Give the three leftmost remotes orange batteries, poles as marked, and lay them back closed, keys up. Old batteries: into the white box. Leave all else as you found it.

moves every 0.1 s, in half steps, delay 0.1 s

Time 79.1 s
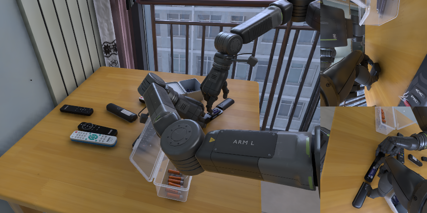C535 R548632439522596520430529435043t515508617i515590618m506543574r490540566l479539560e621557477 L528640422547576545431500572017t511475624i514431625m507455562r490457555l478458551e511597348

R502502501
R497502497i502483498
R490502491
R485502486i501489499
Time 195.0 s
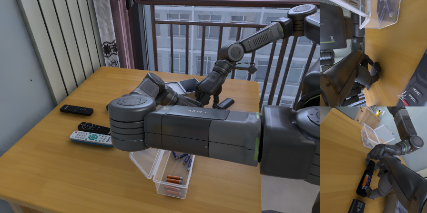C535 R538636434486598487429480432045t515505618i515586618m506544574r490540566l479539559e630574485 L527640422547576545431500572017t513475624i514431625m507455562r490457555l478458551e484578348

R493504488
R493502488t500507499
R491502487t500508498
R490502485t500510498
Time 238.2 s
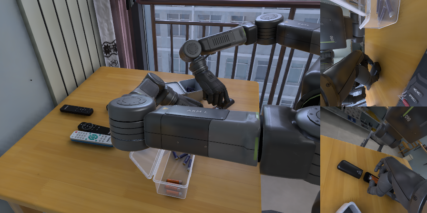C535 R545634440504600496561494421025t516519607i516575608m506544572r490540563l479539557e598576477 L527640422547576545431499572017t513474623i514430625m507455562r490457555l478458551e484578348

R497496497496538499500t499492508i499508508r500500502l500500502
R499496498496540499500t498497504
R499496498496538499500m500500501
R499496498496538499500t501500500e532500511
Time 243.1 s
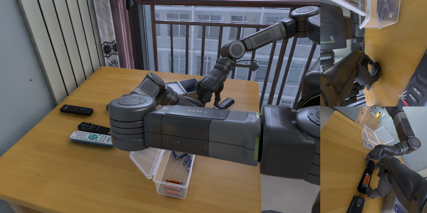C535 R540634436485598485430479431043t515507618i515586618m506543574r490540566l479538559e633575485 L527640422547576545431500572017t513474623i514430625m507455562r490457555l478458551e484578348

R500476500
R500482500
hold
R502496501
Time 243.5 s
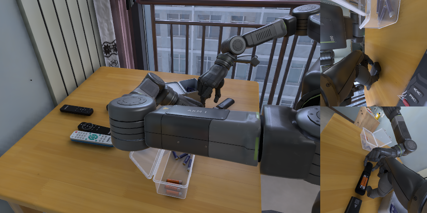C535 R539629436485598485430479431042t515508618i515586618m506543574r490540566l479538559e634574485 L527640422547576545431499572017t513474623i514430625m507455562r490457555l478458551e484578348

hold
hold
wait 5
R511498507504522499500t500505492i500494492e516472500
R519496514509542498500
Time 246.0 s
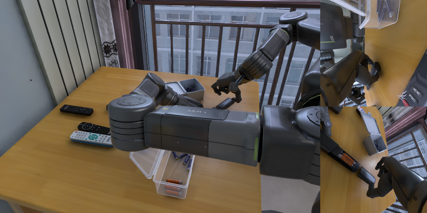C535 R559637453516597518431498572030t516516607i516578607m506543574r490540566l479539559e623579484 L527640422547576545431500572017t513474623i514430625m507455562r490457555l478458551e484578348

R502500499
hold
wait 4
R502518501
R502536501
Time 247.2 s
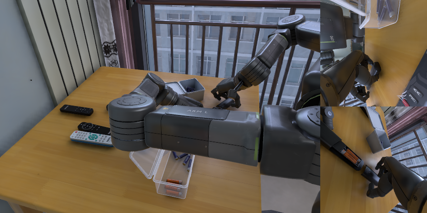C535 R560643453517597518430499572030t516516607i516578607m506543574r490540566l479539559e623583484 L527640422547576545431500572017t513474623i514430625m507455562r490457555l478458551e484578348

R502500499
Rt501505499i501495500
hold
Rt501505500
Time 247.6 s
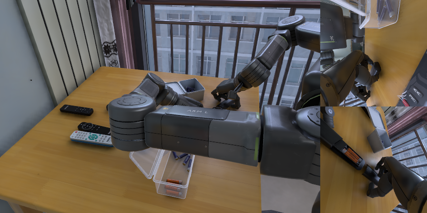C535 R560644453517597518430498572026t516518606i517576607m506543574r490540566l479539559e623583484 L527640422547576545431500572017t513474623i514430625m507455562r490457555l478458551e484578348

Rt500503500i500495500
hold
Ri500496501
Rt500501500i500496501
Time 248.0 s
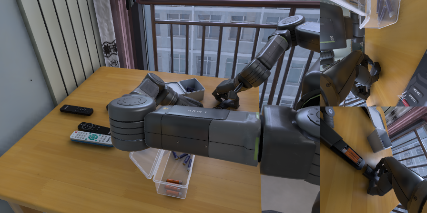C535 R560644453516597518430498572019t516522606i517571607m506543574r490540566l479539559e623583484 L527640422547576545431500572017t513474623i514430625m507455562r490457555l478458551e484578348

Rt500502500i500498500
Rt500501499r500500499
Rt500503499i500497499m500500497r500500497l500500498
hold
Rt501504499i501495499m500500497r500500497l501500497
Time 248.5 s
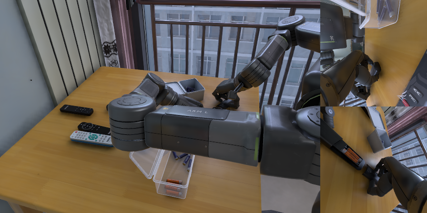C535 R560644453516597518430498572019t516522606i517570608m506543573r490540565l479539559e623583484 L527640422547576545431500572017t513474623i514430625m507455562r490457555l478458551e484578348

Rm501500497r500500497
Rt500504499m501500497r500500497l501501498
Rm500500497r500500497l500500498
hold
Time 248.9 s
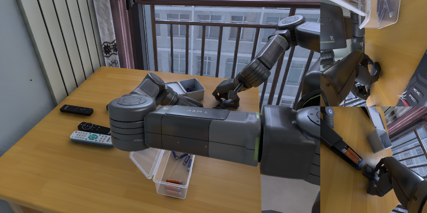C535 R560644453516597518430498572019t517523607i517570608m507543568r490540561l479540555e623583484 L527640422547576545431500572017t513474623i514430625m507455562r490457555l478458551e484578348

R500492500m500500497r500501498l500501498
R500480500
R500460500t500503499m500501498
R497450497t500502499i500497499m500501500r499502500e493472502
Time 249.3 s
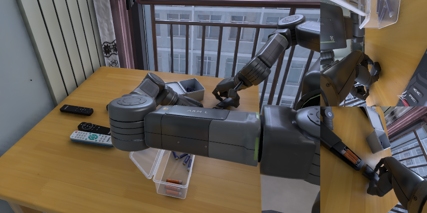C535 R560642453517597518430499572019t517523607i517570608m507543565r490541559l479541553e623582484 L527640422547576545431500572017t513474623i514430625m507455562r490457555l478458551e484578348

R479464480m500500502r500501500l500500501e462482496
R457488459500498500500r500500501e431500487
R446502448m500500502e415512479
R446504448e414510472
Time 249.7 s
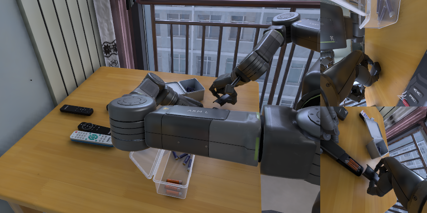C535 R554636448516597518430498571019t517523607i517570608m506544567r490541559l478541554e616579483 L527640422547576545431500572017t513474623i514430625m507455562r490457555l478458551e484578348

R446504448e413492468 Lt508462483
R449504451e418474467
R467502468e446474477
hold
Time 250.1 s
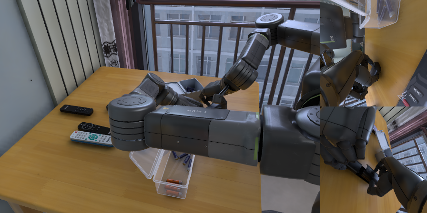C535 R543637438517597518430498571019t517523607i517570608m506544568r490541560l478541554e598578477 L527640422547576545431500572017t513474623i514430625m507455562r490457555l478458551e484578348

hold
hold
hold
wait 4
R502510501
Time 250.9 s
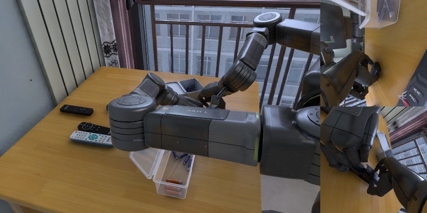C535 R543637437516597518430499571019t517523607i517570608m506544568r490541560l478541554e596577476 L527640422547576545431500572017t513474623i514430625m507455562r490457555l478458551e484578348

R504520501
R504524501
R504518501
hold
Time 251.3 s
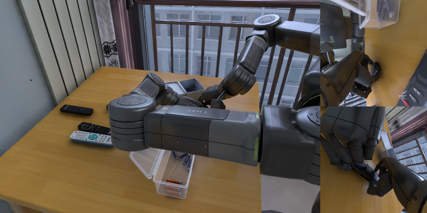C535 R543642438516597518430499571019t517523607i517570608m506544568r490541560l478541554e596579475 L527640422547576545431500572017t513474623i514430625m507455562r490457555l478458551e484578348

Rr500500501
Rt500501500i500499500r500500501
Rt500499500i500501500r500500499
Rt500498500r500500499
Rt500497500i500503500
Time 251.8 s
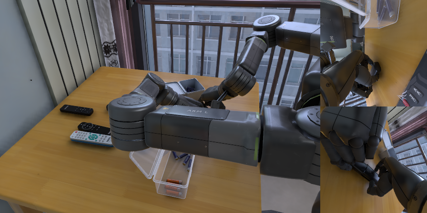C535 R543642437516597518430498571020t517522607i517570608m506544568r490541560l478541554e596579475 L527640422547576545431500572017t513474623i514430625m507455562r490457555l478458551e484578349

Rt500497500i500503500
Rt499496500i499505500m500500501r500500501l500500501
Rm500500504r500500502l500500502
Rt500499500m500499505l500500503
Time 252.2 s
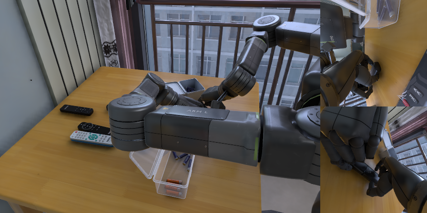C535 R543642438516597518430499571025t517519607i517574608m506544568r490541560l478541554e596579475 L527640422547576545431500572017t513474623i514430625m507455562r490457555l478458551e484578348

Rm500500504r500500502l500500502
R502496501m500500503r500500502l500500502
R502486501
R502474501r500500502
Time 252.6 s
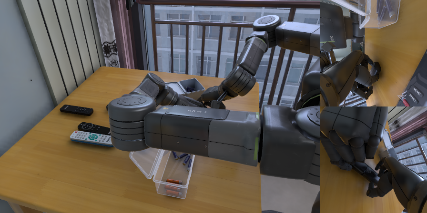C535 R543642438516597518430499571027t517517607i516576608m506544573r490541563l478541557e596579475 L527640422547576545431500572017t513474623i514430625m507455562r490457555l478458551e484578348

R500478500r500500502l500499501
hold
Rr500500502
Rr500499501l501499501
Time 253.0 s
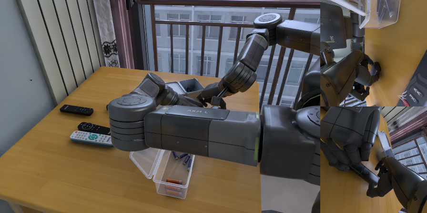C535 R543638438516597518430498571027t517517607i516576608m506544574r490540566l478539559e596578476 L527640422547576545431500572017t513474623i514430625m507455562r490457555l478458551e484578348

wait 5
Rt500506500i501494500
R501498498501500502500t501512500i502489500
R499496498i502488500
R499496496t501507500i501488500
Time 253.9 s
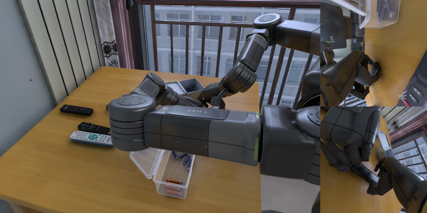C535 R543638437516597519430498571016t517525607i517568608m506544574r490540566l479539559e596578476 L527640422547576545431500572017t513474623i514430625m507455562r490457555l478458551e484578348

R497496497502500501500i500495500
R497498497501500502500t500504500i500496500
R499498498501500502500t500504500i500499500
R499498496501500502500t500497499i501496499m500500499r500500499l500500499
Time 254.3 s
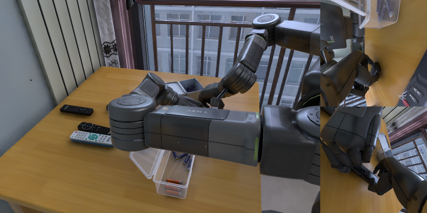C535 R542638437515597519430496571005t518532607i518560608m506544574r490540566l479539559e595578475 L527640422547576545431499572017t513474623i514430625m507455562r490457555l478458551e484578348

Rt500499499i500499499m500500501r499500500l500500501e491486495
R499498498502500501500t500501500m500500501l500500501
R499496498t500503499i500498499m500500499r500501500l500500499e489478495
R499496498501500502500t500501500i500500501m499500500r500500501l501500500e489480495
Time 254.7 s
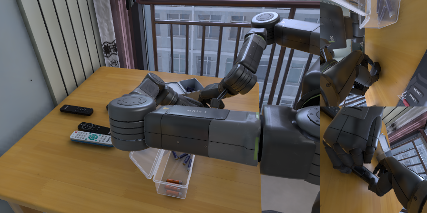C535 R541638436514597521430495571004t518532607i518559607m507544574r490540566l479539560e593576474 L527640422547576545431499572017t513474623i514430625m507455562r490457555l478458551e484578348

R499496498i500499500e491484495
R499498498501500502500t500503499i500498499m500500499r500500499l500500499
R501504498t500501500i500500499m501500500r500500499l500501500
R502512499t500503499i500498499m500500499r500500499l500500499
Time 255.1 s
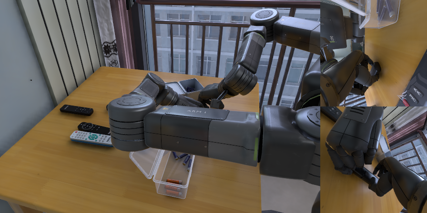C535 R540638436512597522430493571001t518534606i519557607m506543573r490540566l479539559e591573473 L527640422547576545431500572017t513474623i514430625m507455562r490457555l478458551e484578348

R502516501t500501501i500502501m500500501r500500501l500500501
R500516500
R502516501t500500501
R502522501
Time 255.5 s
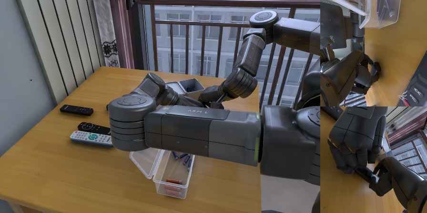C535 R541640435512597522430493571000t517536605i519558607m506543574r490540566l478539560e591575473 L528640422547576545431499572017t514474624i514430625m507455562r490457555l478458551e484578349

Rt501499502i499502502
R502520501t501500502i499501502
Rt501502501i500499501m500500498r500500498l501500498
Ri500498501m500500497r500500497
Rm500500497r500500497l501500497
R502508501t502501501i500500501l500500499
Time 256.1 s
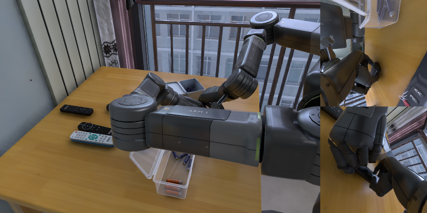C535 R541640435511597522430492571000t516536603i519557605m506543572r490540565l479539558e591576473 L528640422547576545431499572017t514475624i514430625m507455562r490457555l478458551e484578349

R502492501t501495504i499505502m500500501r500500501l500500501
R502474501t500489503i498511502m500500502r500500502e496472499
R502458501t500489501i498512502m500500502r500500502l500500502e496448499
R502460499t500491501i499508501m500500502r500500502e495450496
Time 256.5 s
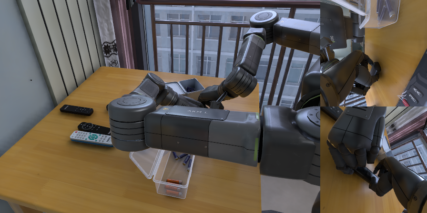C535 R540638436512597521430493571005t517532606i518562607m507543572r490540564l479539558e591574473 L527640422547576545431500572017t513474623i514430625m507455562r490457555l478458551e484578349

Rt500496500e497472497
hold
hold
hold
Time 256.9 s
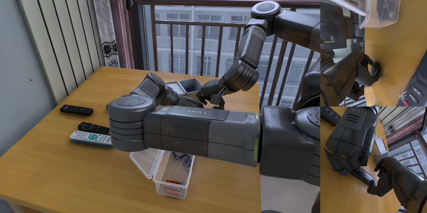C535 R541634435513597522430493571017t517524606i517570608m506543574r490540566l478539559e591567473 L527640422547576545431500572017t513474623i514430625m507455562r490457555l478458551e484578348

hold
R502498501
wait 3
R518478524494474498500t499494501i499506500 L506506502t506468488i506534486
R535458547486448496500t498489504i498511503 L506502502t505475492i505528491e503512503
R545444562483434493500t498487510i498514510 L506498502t505479494i504524493e502514499
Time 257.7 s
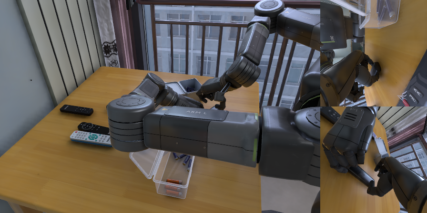C535 R543630440511597520419497558026t516519608i516576609m506543574r490540566l479539559e603563479 L528640422547576545431500572017t514475624i516430625m507455562r490457555l478458551e484579348

R546446560483434493500 L504496501t503485497i502517496e501514498
R544446558486434492500 Lt500494499i500506499
R542446557486434490500t499497503 L502498501t499499500i500499500
R540446557489434489500t500498501 Lt499500499i500499500
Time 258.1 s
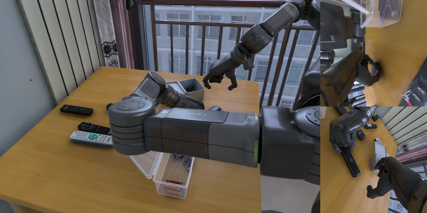C535 R551620450509599514402506521040t515510616i515585618m506543574r490540566l479539559e630558485 L528640422546576545431500572019t515476624i516430625m507455562r490457555l478458551e484580348

R539446556491434487500 Lt499501499i500498500
R539446556492434485500 Li500498500
R539446556492434485500 L499500496t500506500i500495500m500501502r500501501l500501501
R540448552494434484500 L492502492500498500500t500507501i499494500m500501506r500501502l500500503
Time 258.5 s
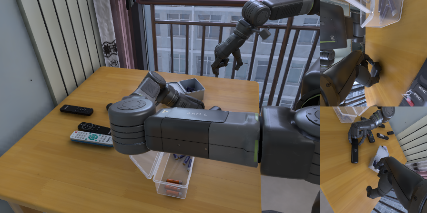C535 R560608464512598512406516470041t515508617i515585618m506543574r490540566l479539559e653557482 L528640422546576545431500572023t514479623i516425626m507455563r490457556l478458551e484580348

R540448550496434484500e499488498 L487502486t501499501i499504500m500501512r500503510l501503508e496512484
R540446550498434483500 L489500489500498500500t501495501i500505500
R537450547502440484500 L496500493i500506500r500501507
R525468530501460488500 Lt500495500i500506500
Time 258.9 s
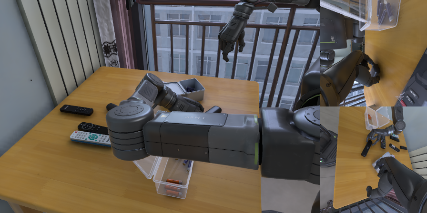C535 R568599474516597516426522436041t515508617i515585618m506543574r490540566l479539559e653556482 L526640421546576545430500571021t515478624i515427626m507456574r490460565l479461559e483582346

Lt500495500i500506500
Lt500497499i500503499
L501498498t501493498i501507498m500500498r500500499l500499499
Lt502489497i502511497m500500497r500500497l501500497
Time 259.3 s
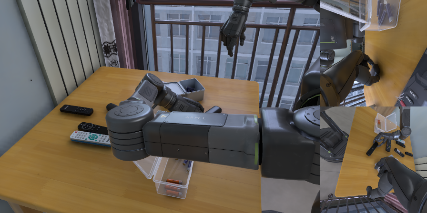C535 R570596477517597519436525428041t515508617i515585618m506543574r490540566l479539559e650555482 L526640421546577545430500571019t515477624i515429625m507456574r490460566l479461559e483582345

Lt502488497i502512497m500500497l501500497
Lt501488498m500500497r500500497l501500497
Lm500500497r500500497l501500497
Lm500500497r500500497
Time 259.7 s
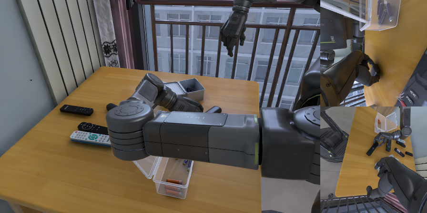C535 R570596477517597519435525428041t515508617i515585618m506543574r490540566l479539559e650555482 L526640421546577545430500571018t515477624i515430625m507456571r490460562l479461556e483582345

Lm500500497r500500497l500500498
hold
Lm500500497r500499497l500499498
hold
Lm500500497l500499499
Lm500500497r499499499l500499499
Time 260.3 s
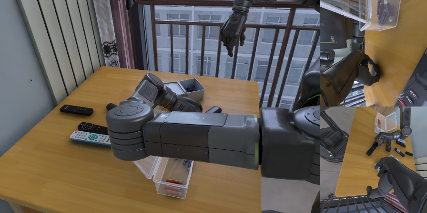C535 R570596477517597519435526428041t515508617i515585618m506543574r490540566l479539559e650555482 L526640421546577545430500571018t515477624i515430625m507456565r491459557l479460552e483582345

hold
hold
L501484498t501490498i501509498m500499500r500499499l500499499e501506498
L502468499t500492498i500508498e501510496
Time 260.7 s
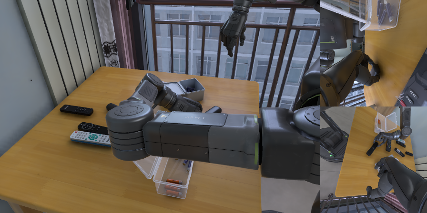C535 R570596477517597519435525428041t515508617i515585618m506543574r490540566l479539559e650555482 L526639421546577545430500571019t515477624i515430625m507456563r490459557l479459551e483582345

L506454502503500497500i500507499r500498499l500499500e500510494
R499498496 L509446507506500493500t500493499r500499500l500500501e500510494
L511438511509500490500t500494499i501506499m500500501r500500501
R499496498 L519434515511500489500m500501502l501501501
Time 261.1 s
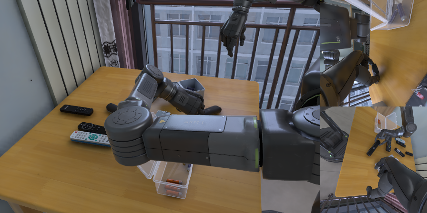C535 R570596477517597519435526428041t515508617i515585618m506543574r490540566l479539559e650555482 L527630422548574547430500571019t515477624i515430625m507455563r490457556l478458551e483583344

L525434521514500487500r500500502l501501501e504508507
L532436527514500487500e508514517
L533438530512500487500i501505499m500500501r500500501l500500501e509508521
L533436530511500489500t500495499l500500501e510506524
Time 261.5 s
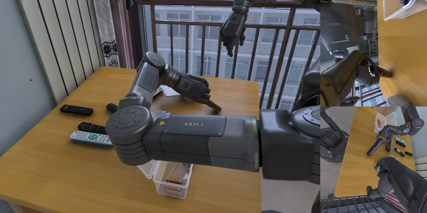C535 R570596477517597519435526428041t515508617i515585618m506543574r490540566l479539559e650554482 L533617427554565553430499571019t515477624i515430625m507456565r490458558l479459552e483584345

L520428518509500490500e508502517
L507424504506500493500m500500501r500500501
L499444498t500494499
L501476496
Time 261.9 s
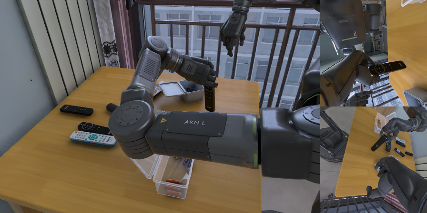C535 R570596477517597519435525428041t515508617i515585618m506543574r490540566l479539559e650554482 L536603431557559557430500571019t515477624i515430625m507456566r490458559l478459553e485584349

Ll500500501
hold
hold
Lt501490498i501509498r500501500
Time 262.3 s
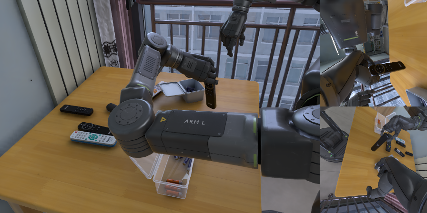C535 R570596477517597519436526428041t515508617i515585618m506543574r490540566l479539559e650554482 L537602431557559557430500571019t515477624i515430625m507456566r490458559l478459554e485583349

Lt501484496i502515496r500500499l501500499
Lt501482496i502517496m500500498r499500498l500499498
hold
Lm500499497r500499498l500499498
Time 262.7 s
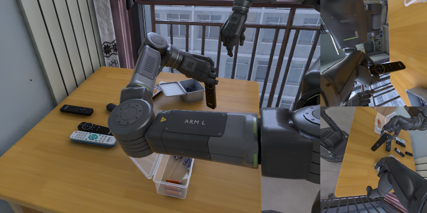C535 R570596477517597519436526428041t515508617i515585618m506543574r490540566l479539559e650554482 L537602431557559557430500571018t515476624i516430625m507456565r490458558l478459552e485583349

Lr500499498
hold
B502499495
B506494481
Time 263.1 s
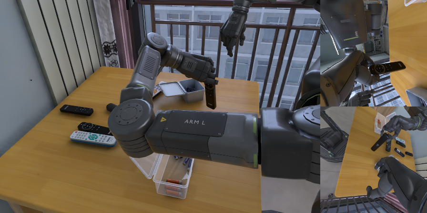C535 R570596477517597519435526428041t515508617i515585618m506543574r490540566l479539559e650554482 L537602431558559556430500572018t515476624i516430625m507455563r490457556l478458551e485583349

B512489462
B516484449
B517483446
B515485453
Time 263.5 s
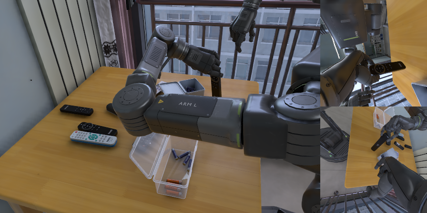C535 R583596488520597517428526436041t515508617i515585618m506543574r490540566l479539559e661554484 L545602446564559550438500579018t515476624i516430625m507455563r490457556l478458551e484583366

R504496495502500501500 B510491470
hold
hold
hold
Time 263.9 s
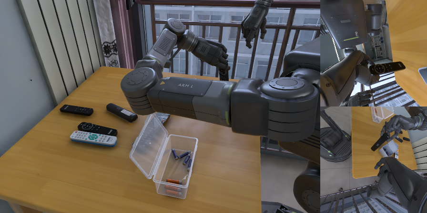C535 R594596494520597516423526442041t515508617i515585618m506543574r490540566l479539559e674554484 L553602455567559545444500583018t515476624i516430625m507455563r490457556l478458551e486583384

hold
hold
hold
hold
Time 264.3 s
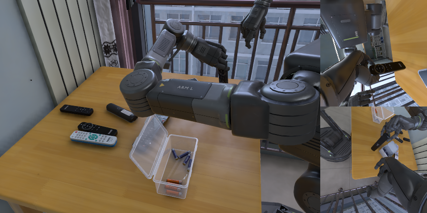C535 R593596494520597516423526441041t515508617i515585618m506543574r490540566l479539559e673554484 L552602455567559545444500583018t515476624i516430625m507455563r490457556l478458551e486583383

hold
hold
hold
L464488472491476510500
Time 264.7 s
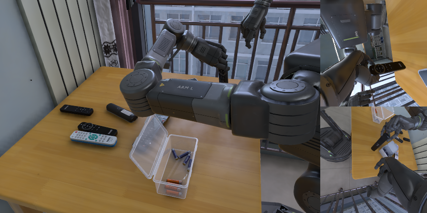C535 R593596494520597516423526441041t515508617i515585618m506543574r490540566l479539559e673554484 L552602455567559545444500583018t515476624i516430625m507455563r490457556l478458551e486583384

L427480447482452522500
L405472430476440527500e443446383
L407474431473440524500e457442391
L410476436470440519500e471448401
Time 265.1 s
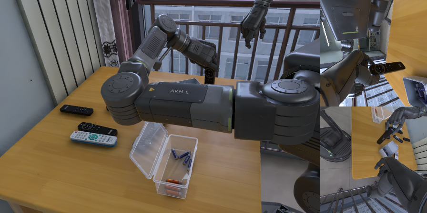C535 R593596493520597516423526441041t515508617i515585618m506543574r490540566l479539559e673554484 L534598443537575554418500557018t515476624i516430625m507455563r490457556l478458551e476574363

L411478440467442516500e481458410
L408476442465440513500e488464414
L406480441464440511500e495466422
L409484440463442506500e499472429
